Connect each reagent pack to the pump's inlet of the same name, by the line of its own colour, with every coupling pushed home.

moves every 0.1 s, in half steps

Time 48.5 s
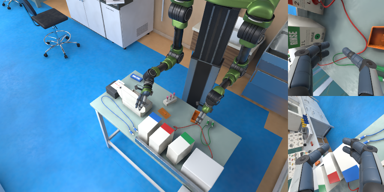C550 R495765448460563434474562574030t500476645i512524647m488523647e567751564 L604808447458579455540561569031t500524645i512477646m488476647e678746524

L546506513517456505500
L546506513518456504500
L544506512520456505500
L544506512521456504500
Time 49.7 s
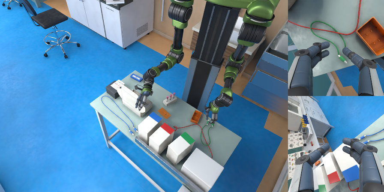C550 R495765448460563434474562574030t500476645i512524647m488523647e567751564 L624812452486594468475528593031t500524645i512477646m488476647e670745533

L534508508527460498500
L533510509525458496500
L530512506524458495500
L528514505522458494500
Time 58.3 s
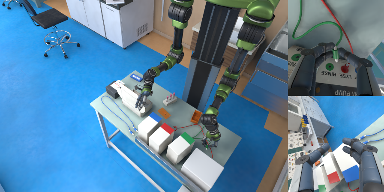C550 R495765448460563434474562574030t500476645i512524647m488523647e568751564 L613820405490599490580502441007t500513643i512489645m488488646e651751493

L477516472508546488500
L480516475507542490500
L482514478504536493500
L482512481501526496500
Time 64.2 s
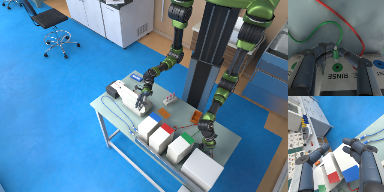C550 R495765448460563434474562574030t500476645i512524647m488523647e568751565 L607825398496600497557500418007t500513643i512489645m488488646e646749484

L493496493500498500500
L490494490
L490492490
L490494490
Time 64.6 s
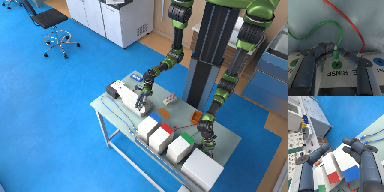C550 R495765448460563434474562574030t500476645i512524647m488523647e568751565 L605824396496600497558500419007t500513643i512489645m488488646e644749483

L488496489
L487498488
L487498488
L488498489
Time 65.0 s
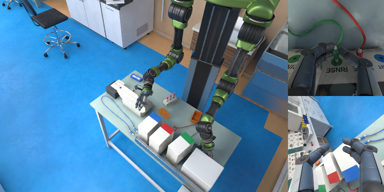C550 R495765448460563434474562574030t500476645i512524647m488523647e568751565 L603824394496600497558500419007t500513643i512489645m488488646e643748480

L488498489
L488498489
L487496488
L485496486
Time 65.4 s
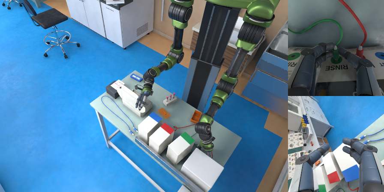C550 R495765448460563433474562574030t500476645i512524647m488523647e568751565 L602824392496600497558500419007t500512643i512489645m488488646e641747478

L488496486
L487494485
L485494483
hold
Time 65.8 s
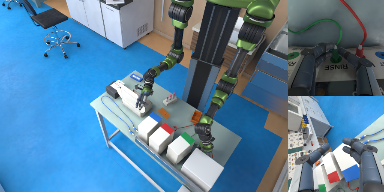C550 R496765448460563433474562574030t500476645i512524647m488523647e567751564 L601824392497600498558500419007t500512643i512488645m488487646e640747476

L485494486
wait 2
L484494485
L483494484
L481494482
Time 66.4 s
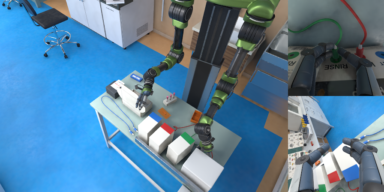C550 R496765448460563433474562574030t500476645i512524647m488523647e567751564 L601824392497600498558500419007t500512643i512488646m488487646e639746476

L480494481
L480494481497500503500
hold
hold
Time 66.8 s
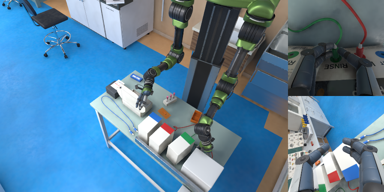C550 R496764448460563433474562574030t500476645i512524647m488523647e567751564 L601824391497600499559501419007t500512643i512488646m488487646e639746475

hold
hold
hold
L481492482
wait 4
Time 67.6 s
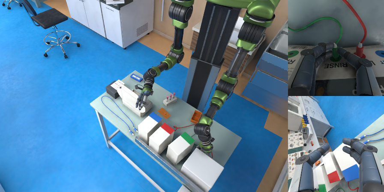C550 R496765448460563433474562574030t500476645i512524647m488523647e567751564 L601824391497600499559501419007t500511643i512488646m488487646e639746474

hold
L481494482
hold
hold
hold
L481492482
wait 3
L481492482
hold
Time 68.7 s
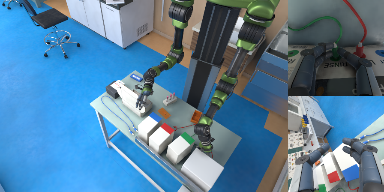C550 R496765448460563433474562574030t500476645i512524647m488523647e567751564 L600824391497600499559501419007t500511642i512487646m488487646e638746474

hold
hold
hold
L485496486
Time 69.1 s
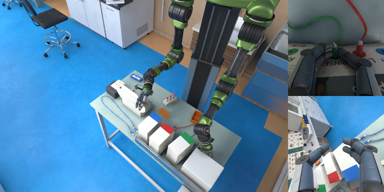C550 R495765448460563433474562574030t500476645i512524647m488523647e567751564 L600823390497600498559501419007t500511642i512487646m488487646e638746474

hold
hold
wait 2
L490496490
L494496495t500481490m500520491
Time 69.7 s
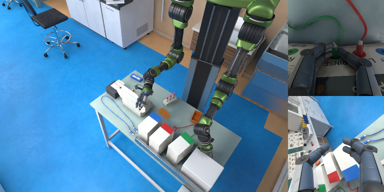C550 R496765448460563433474562574030t500476645i512524647m488523647e567751564 L600823390497600498559501419007t500510642i512487646m488487646e638746474

L497496497t500488494i500513494m500513494
L499496499t500502500i500500498m500500498
Lt500512503i500491500m500491500
L497494500t500514504i500490501m500490501
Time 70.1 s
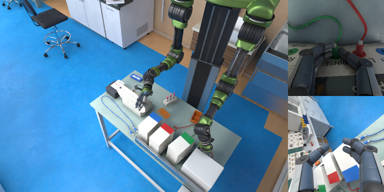C550 R495765448460563434474562574030t500476645i512524647m488523647e567751564 L599823390496600498559500419012t500513643i512485645m488485645e639746475

L499492501t500514503i500490501m500490501
L503486503t500511502i500495501m500496501
L506472505t500508501i500499500m500499500
L512456511
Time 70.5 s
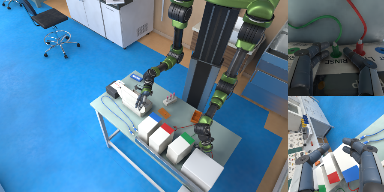C550 R495765448460563434474562574030t500476645i512524647m488523647e568751565 L600822390496600497559500419034t500527646i512476647m488476647e640747476

L519442521t500502500i500501500
L526432530t500497499
L531432535t500495499
L529440533
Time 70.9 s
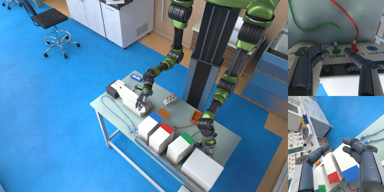C550 R495765448460563434474562574030t500476645i512524647m488523647e568751565 L603811394496600497558500419033t500527646i512477646m488477647e644749482

L522460523
hold
Lt500499500
L501498501
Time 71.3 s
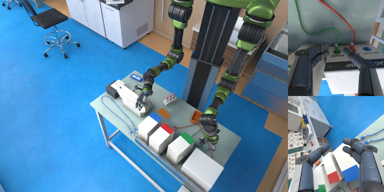C550 R495765448460563434474562574030t500476645i512524647m488523647e568751565 L606807397496600497558500419031t500525646i512477646m488477647e646750485

hold
hold
L503490506499492501500
L504482507497484503500
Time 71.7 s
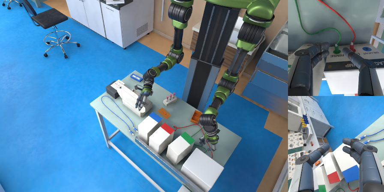C550 R495765448460563434474562574030t500476645i512524647m488523647e568751565 L606806397496600497559500419030t500524646i512477646m488477647e646750485

L505480510497472506500
L505482513495462509500
L505486518495456511500
L506490520493454513500
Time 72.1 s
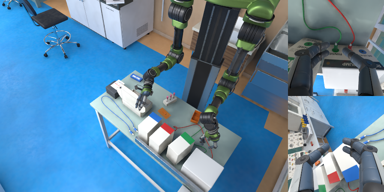C550 R495765448460563434474562574030t500476645i512524647m488523647e568751565 L606803399492599493573501432030t500524646i512477646m488477647e647750486

L508492524491456516500
L509494525491456519500
L509496528491456519500
L511498529491458521500
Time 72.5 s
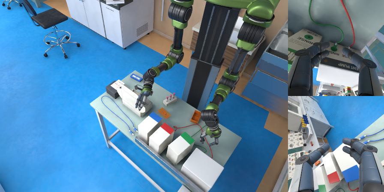C550 R495765448460563434474562574030t500476645i512524647m488523647e568751565 L607802402485598485588506453030t500524646i512477646m488477647e649751490

L511500529491458521500
L511500532491458524500
L512502534491460524500
L512504534492460526500
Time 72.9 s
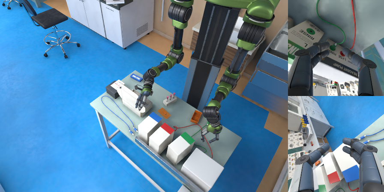C550 R495765448460563434474562574030t500476645i512524647m488523647e568751565 L609803407477594475595516474030t500524646i512477646m488477647e654751496

L514506535492460526500
L512506536492460526500
L514506538495460526500
L514506538495460526500
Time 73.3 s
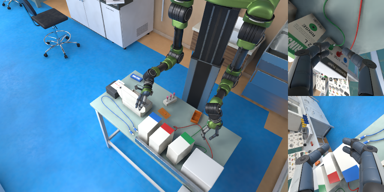C550 R495765448460563434474562574030t500476645i512524647m488523647e568751564 L610804412471589465595530496030t500524646i512477646m488477647e659752504

L515506539495458526500
L514508541496458524500
L514508541499458524500
L517508541499458524500
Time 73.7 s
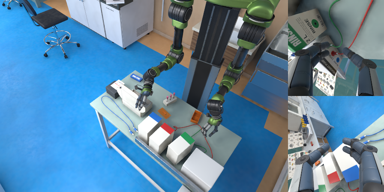C550 R495765448460563434474562574030t500476645i512524647m488523647e568751564 L613805418468584455589543517030t500524646i512477646m488477647e664751511

L517508541502458524500
L517508541503458523500
L517508541505458521500
L517506541506456520500
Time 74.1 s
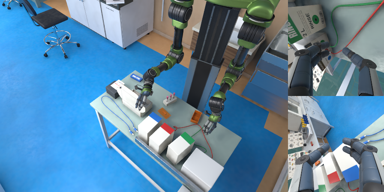C550 R495765448460563434474562574030t500476645i512524647m488523647e567751564 L615806425469580449575554538030t500524646i512477646m488477647e668749517

L517508541508456518500
L517508541510456518500
L517508541512456517500
L515506539512456517500
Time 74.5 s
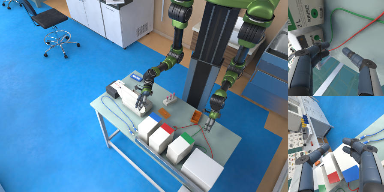C550 R495765448460563434474562574030t500476645i512524647m488523647e567751564 L618807431474580445557558558030t500524646i512477646m488477647e672748522

L515506539513456515500
L515506536516458515500
L515506536517458514500
L515506536520458514500
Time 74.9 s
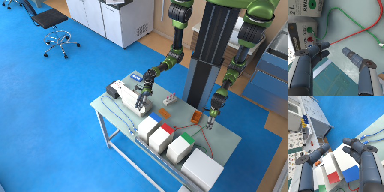C550 R495765448460563434474562574030t500476645i512524647m488523647e567751564 L620809437481582447535556575030t500524646i512477646m488477647e673747525

L515506536522458512500
L514506535523458511500
L512506534524458509500
L512506531524460509500
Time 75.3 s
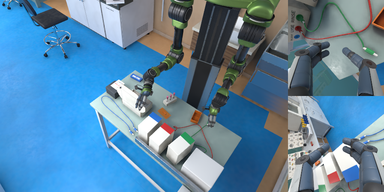C550 R495765448460563434474562574030t500476645i512524647m488523647e567751564 L623810443488588454512548587030t500524646i512477646m488477647e673747527

L512506531526460508500
L512508531526460508500
L511508529527460506500
L509508528526460505500
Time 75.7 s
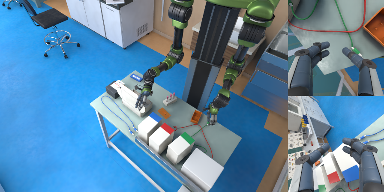C550 R495765448460563434474562574030t500476645i512524647m488523647e567751564 L625811448494593465489534593030t500524646i512477646m488477647e671747527

L511510527526460505500
L509510525524458504500
L511512524524458504500
L508514524524458501500
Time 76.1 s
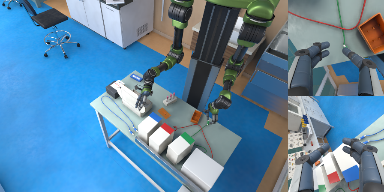C550 R495765448460563434474562574030t500476645i512524647m488523647e567751564 L626813452498597478466521592030t500524646i512477646m488477647e669747527

L509516522524458501500
L508518521521456501500
L508522518520456499500
L506524517517456500500
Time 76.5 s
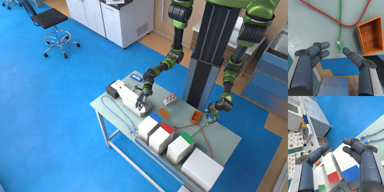C550 R495765448460563434474562574030t500476645i512524647m488523647e567751564 L627816456502600491444509582030t500524646i512477646m488477647e667747527

L506526514516454498500
L505530513513454498500
L503530511508458500500
L503528508504464498500
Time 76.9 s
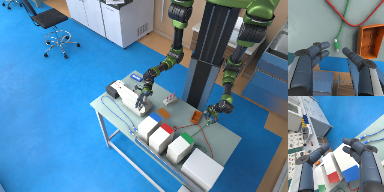C550 R495765448460563434474562574030t500476645i512524647m488523647e567751564 L628821458505600500425504566030t500524646i512477646m488477647e665747527

L503522506501472499500
L503516503501480499500
L501510501500488500500
hold
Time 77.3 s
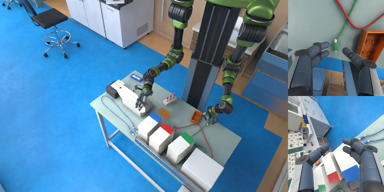C550 R495765448460563434474562574030t500476645i512524647m488523647e567751564 L628824459505600502417504555030t500524646i512477646m488477647e665747528

hold
hold
L501520501500502500500t500497500i500504500m500504500
L504540501499504499500t500493498i500505499m500505499
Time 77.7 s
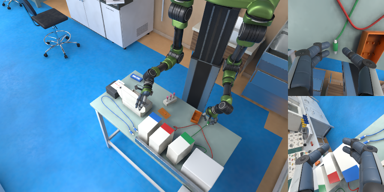C550 R495765448460563434474562574030t500476645i512524647m488523647e567751564 L628826459505600501416504555028t500523645i512478646m488478647e665747528

L504550501t500497500i500503500m500503500
L503546500t500492498i500505499m500506499
L501536501t500486494i500511496m500512496
L500526500t500498501i500503501m500503501
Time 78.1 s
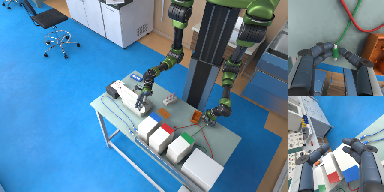C550 R495765448460563434474562574030t500476645i512524647m488523647e567751564 L629834459506600501417504556009t500512642i512486644m488486645e665748526

L501516501t500500502i500502501m500502501
L501512501t500503502i500498501m500499501
Lt500499500i500501500m500503499
Lt500496499i500504499m500506498
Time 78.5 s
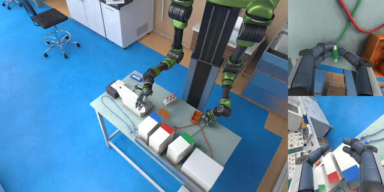C550 R495765448460563433474562574030t500476645i512524647m488523647e567751564 L628834459505600500417504556011t500513643i512485645m488484646e664748525

Li500505499
Lt500495499m500507498
hold
Lt500494498i500506498m500508497
hold
Lt500492497i500507498m500509497
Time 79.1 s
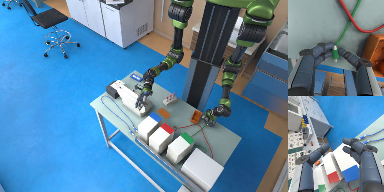C550 R495765448460563433474562574030t500476645i512524647m488523647e567751564 L628834459505600500417504556009t500512643i512487645m488486646e664748525

hold
Lt500491497i500508498m500510497
hold
Lt500489496i500509497m500511496
hold
Lt500488495i500510496m500512495
hold
L501496501500500500500t500486494i500511496m500513495
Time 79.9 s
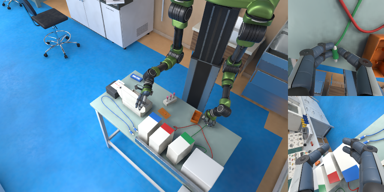C550 R495765448460563433474562574030t500476645i512524647m488523647e567751564 L628835459506600500417504556008t500512643i512487645m488486646e665748525

L501470501496500502500
L499446499493506502500t500485493i500512495m500514494
L497434497487518505500
L496442496485532505500t500484492i500514494m500516493
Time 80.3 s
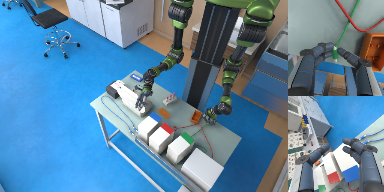C550 R495765448460563434474562574030t500476645i512524647m488523647e567751564 L628828458504600497419506558008t500511643i512487645m488486646e666747528

L496454496485540505500
L493464493483544503500t500483492i500515494m500517493
L493472493482546502500t500482491m500518492
L493478493479546502500t500481490i500516493
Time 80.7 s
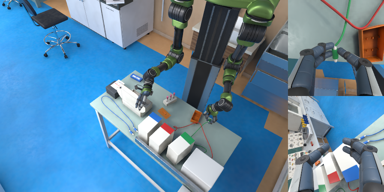C550 R495765448460563433474562574030t500476645i512524647m488523647e567751564 L627821457500599486435511575007t500511643i512488645m488486646e667746530

L491482492477546501500
L491484492477544501500t500480489i500517492m500520491
L491486492476544499500
L490488490476544499500
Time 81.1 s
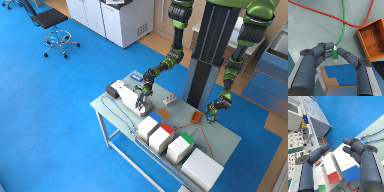C550 R495765448460563434474562574030t500476645i512524647m488523647e567751564 L625819455495596474456521587007t500511642i512487645m488486646e670745532

L490490490474544498500
L488492489474542498500
L488494489473542496500
L487494488474542495500
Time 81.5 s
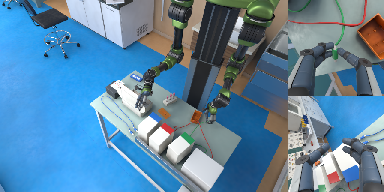C550 R495765448460563434474562574030t500476645i512524647m488523647e567751564 L623817452488592462479535591007t500511642i512487645m488486646e673745532

L487494488474542495500
L487494488476544494500
L488494486476544494500
L487494488476544494500
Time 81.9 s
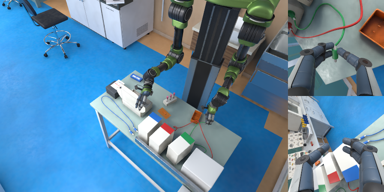C550 R495765448460563434474562574030t500476645i512524647m488523647e567751564 L621816450480586453503548588007t500511642i512487645m488486646e676744532

L488492486477544492500
L485492486479544491500
L485492483479544491500
L483492484481544491500
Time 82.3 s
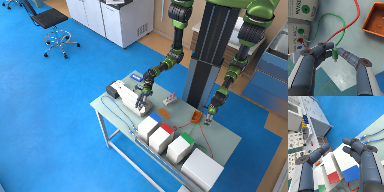C550 R495765448460563434474562574030t500476645i512524647m488523647e567751564 L618815447472581449527558577007t500511642i512487645m488486646e678744531

L485492483483546489500
L485492483483546489500
L485492483484546488500
L484492482487546488500
